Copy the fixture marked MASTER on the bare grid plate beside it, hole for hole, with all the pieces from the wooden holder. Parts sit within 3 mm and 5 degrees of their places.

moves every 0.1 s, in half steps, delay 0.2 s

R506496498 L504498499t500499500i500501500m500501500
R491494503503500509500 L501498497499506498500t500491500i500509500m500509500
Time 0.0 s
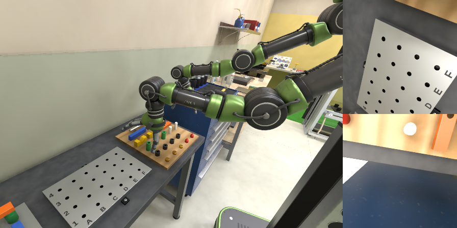C528 R534613482500600500405500533126t500425646i512574647m488574647e595527462 L480606386455588516583548471126t500575645i512426647m488426647e573543354

R464488513509500524500 L500498494499518496500t500488500i500512500m500512500
R448482516512500540500 L497496484495540493500t500489500i500511500m500511500
R448472516516500552500 L492496473494566489500t500489500i500511500m500511500
R472462516517500553500 L489496464488592485500t500489500i500511500m500511500
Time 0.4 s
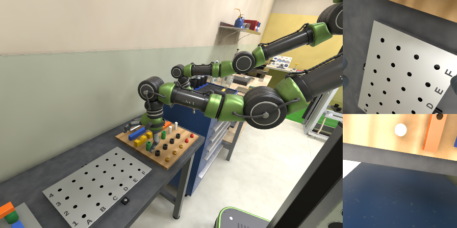C528 R530612483492600503406492532126t500425646i512574647m488574647e597528461 L480606385457589518582546466112t500565646i512436647m488436647e572542354

R497450520520502555500 L489496457483612483500t500489500i500511500m500511500
R524438536518508551500 L494496453478624485500t500489500i500511500m500511500
R547428555517512549500 L504496452474630488500t500489500i500511500m500511500
R573424574517518543500 L504498452470632494500t500489500i500511500m500511500
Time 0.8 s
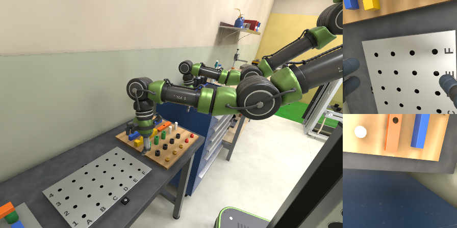C528 R525604488459590515415457531126t500425646i512574647m488574647e615548456 L478606379482594530548535419083t500551646i512451647m488451647e562532353

R594424585516522539500 L497502455470632498500t500489500i500511500m500511500
R613432585516524533500 L485516459470632504500t500489500i500512500m500512500
R628444578515526529500 L476534462472632510500t500488500i500512500m500512500
R642460564514526521500 L475554464476624515500t500488500i500512500m500512500
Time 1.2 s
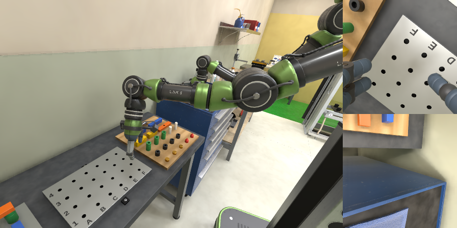C528 R536592499443578527430437534126t500425646i512574647m488574647e630557455 L478606371503598521485521403060t500539646i512462647m488462647e561530354

R653472547510526517500 L478564468481614517500t500494499i500504499m500504499
R662484531508526512500 L485558471485592518500t500484495i500512497m500512497
R669492516507526508500 L493544479490566514500t500495498i500504499m500504499
R672500500506526504500 L498526488495538510500t500487496i500510498m500510498
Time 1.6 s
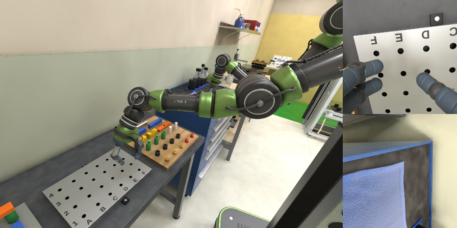C528 R564585511439567542446426539126t500425646i512574647m488574647e655566448 L473616364504600502419505442033t500524645i512475646m488475646e566536351

R672504487503526501500 L501512496500518506500t500505502i500498501m500498501
R661506476500526500500
R646506469499524498500 Lt500508503
R621506465499520496500
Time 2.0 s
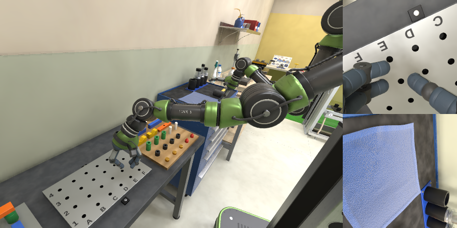C528 R589585510443565551453424544126t500425646i512574647m488574647e669568437 L472620363500600500410500456023t500519643i512480645m488480645e568539350

R593506464496514495500
R562506471
R532504482
hold
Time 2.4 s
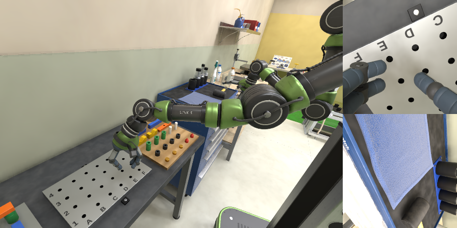C528 R609586505450566556456425550126t500425646i512574647m488574647e682565422 L472620363500600500410500456031t500525646i512477646m488477646e568540350

hold
hold
hold
hold
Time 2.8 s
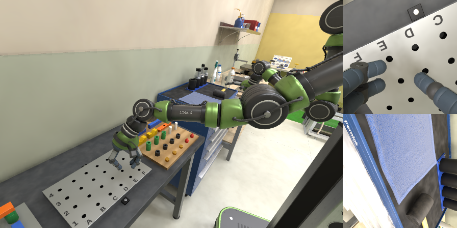C528 R612586503451567556456426551126t500425646i512574647m488574647e685565419 L472620363500600500410500456031t500525646i512477646m488477646e568540350

R504498499 L506498498
L506496498
hold
L504496499
hold
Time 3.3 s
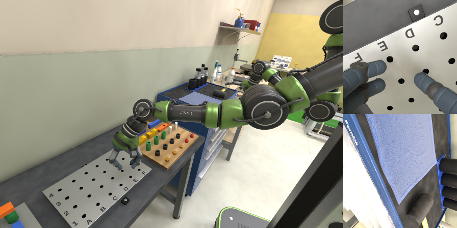C528 R612586503451567556456426551126t500425646i512574647m488574647e685565419 L472620363500600500410500456031t500525646i512477646m488477646e569540350

hold
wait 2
L505498496 B501500499
L508498493 B502501498
L511498490500498500500 B504501497
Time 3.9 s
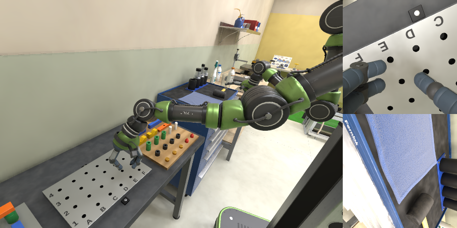C528 R612586503451567556456426551126t500425646i512574647m488574647e685565419 L472620363500600500410500456031t500525646i512477646m488477646e569541349

R502500499 L514500486 B505501497
L517500483 B506502496
L521500482500498500500 B507502495
L524498479500496500500 B508502493
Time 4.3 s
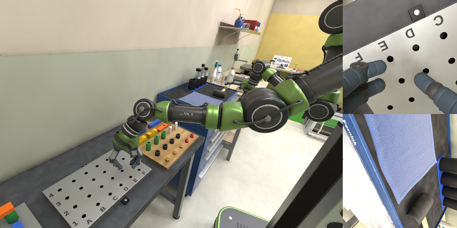C528 R611586504451567556457426551126t500425646i512574647m488574647e684565419 L472620363500600500410500456031t500525646i512477646m488477646e569543350

L527498475 B509502493
L530498472500496500500 B510503492
L532498470500496500500 B511503491
L535498466500496500500 B512504490
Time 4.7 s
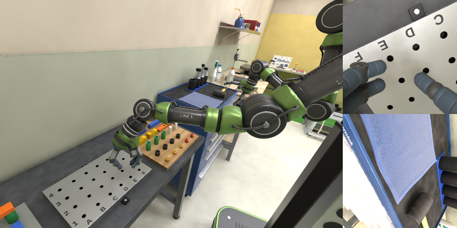C528 R610586505452567557458426552126t500425646i512574647m488574647e681564419 L472620363500600500410500456031t500525646i512477646m488477646e570547349

L536500464500494500500 B513504490
L539500461 B514504490
L541500460499494498500 B514504489
L543498459499494498500 B515504489
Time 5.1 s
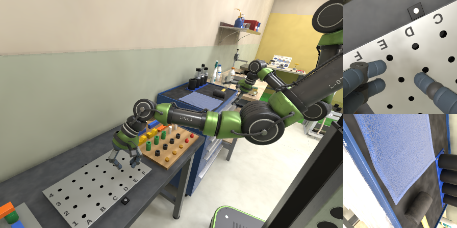C528 R608586507454567559459426553126t500425646i512574647m488574647e677564419 L472620363500600500410500456031t500525646i512477646m488477646e571552349

L545498459500494500500 B516504488
L546498456500494500500 B516504488
L548500455500494500500 B516504487
L549498453500494500500 B516504487
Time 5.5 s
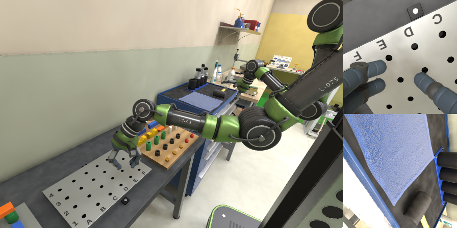C528 R606586510456567560461426554126t500425646i512574647m488574647e672564419 L471620363500600500410500456031t500525646i512477646m488477646e571557349

L549498453500494500500 B517505487
L549498453500494500500 B517505487
L547500453500494500500 B517505487
L547500453500492500500 B517504487
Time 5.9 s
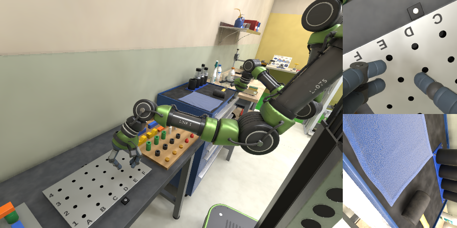C528 R604586513459567562463426556126t500425646i512574647m488574647e664565420 L471619363500600501410500457031t500525646i512477646m488477646e571562349

L550498455 B517504488
L550498455497494499500 B516504488
L548498455497494499500 B516505488
L546498456500494500500 B516504488
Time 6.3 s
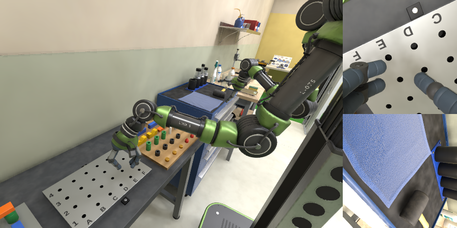C528 R601586516461567563465426557126t500425646i512574647m488574647e660565421 L471620363500600501410500456031t500525646i512477646m488477646e571564350

L544500457500494500500 B515504488
L541500460500494500500 B514504488
L540498462500494500500 B514504489
L540498462500494500500 B513504490
